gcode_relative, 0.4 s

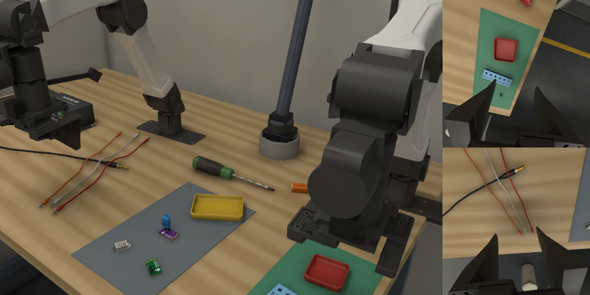R 398 -295 118, -4 -2 -100, 1 100 -2, 75. L 397 294 111, -2 -1 -100, -1 100 -1, 75. Camera 869 380 492, -75 -48 -46, -54 84 0

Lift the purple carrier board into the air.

T2 G91 G1 X-0.3 Y-2.4 Z0.1 A0.0 B0.1 C1.3 S67.0
